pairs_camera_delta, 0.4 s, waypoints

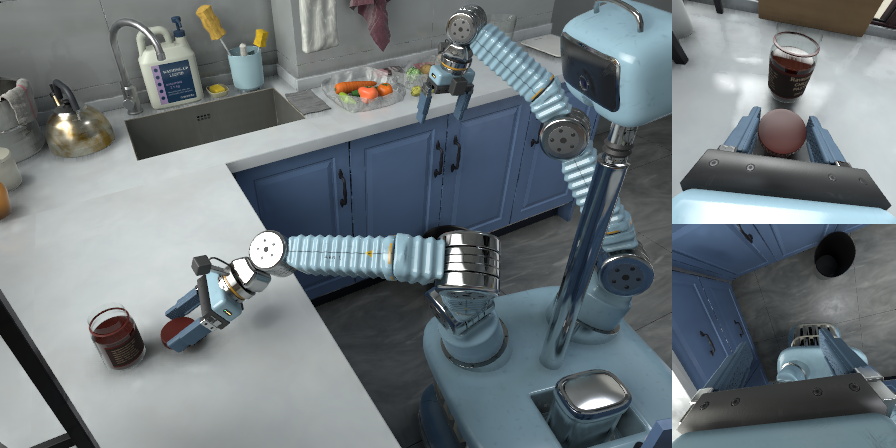R 256 -268 1228, -11 72 68, 94 -15 31, 94. L -281 184 883, -80 59 11, -31 -56 77, 63. Camera 695, -5 -80 -60

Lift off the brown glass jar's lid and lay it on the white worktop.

R: position x=+0 y=+0 z=+0 rotation rx=+0.0 ry=+0.0 rz=+0.1 | L: position x=+1 y=+12 z=+9 rotation rx=+0.1 ry=+0.1 rz=-0.1 grip=-10
